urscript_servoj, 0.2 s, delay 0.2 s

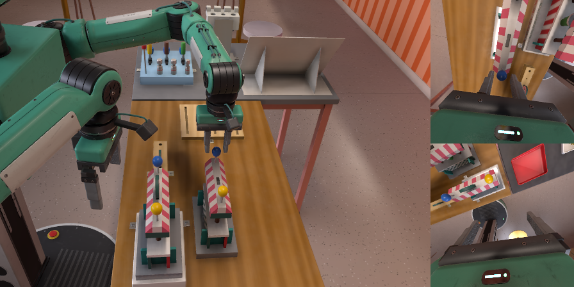R joints 132 62 -100 127 -58 101 -115, 392 -275 357, 0 0 -100, 0 -100 0, 110. L joints 102 16 -92 88 101 -92 -7, 590 -6 239, 0 0 -100, -98 -19 0, 37. Torso joints 594. Base. Camera 604 -783 890, -2 77 -63, 99 8 7
servoj([2.3097, 1.0897, -1.7415, 2.2081, -1.0074, 1.7576, -1.9987]) # right
rq_move(0) # right
servoj([1.7756, 0.2765, -1.6002, 1.5294, 1.7645, -1.6076, -0.1276]) # left
rq_move(168) # left
set_torso([0.594])
set_base([0.000, 0.000, 0.0000])

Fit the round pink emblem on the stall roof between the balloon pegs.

servoj([2.3104, 1.0878, -1.7409, 2.2073, -1.0061, 1.7580, -1.9976]) # right
servoj([1.8281, 0.3633, -1.5735, 1.6748, 1.8189, -1.6361, -0.0618]) # left
rq_move(175) # left
set_base([0.000, 0.000, -0.0004])
